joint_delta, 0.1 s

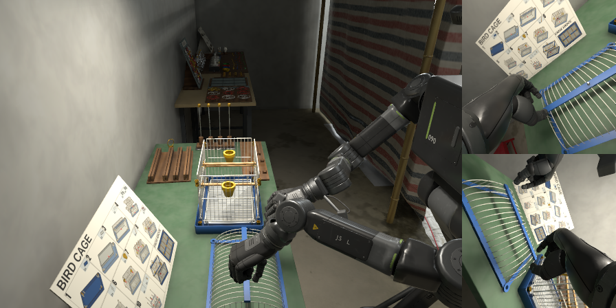R joints 40 8 -62 97 -12 -79 31, 518 17 125, 42 -29 -86, 85 45 27, 16, tips 15 25 124, 15 68 125, 6 44 74, -10 40 66, -22 40 59. L joints 61 38 -65 81 42 -64 42, 607 223 126, 0 0 -100, -100 1 0, 15, tips 15 -26 124, 15 -69 126, 6 -43 74, -10 -40 66, -22 -39 59. Torso joints 380. Base. Camera 635 817 752, 0 -90 -44, -100 1 -2

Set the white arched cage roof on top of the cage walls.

R515474557446549491518499t500500500i500500500m500500500r499500500l501499500 L500500500500500500500499t500500500i500501500m500500500r500500499l500500499
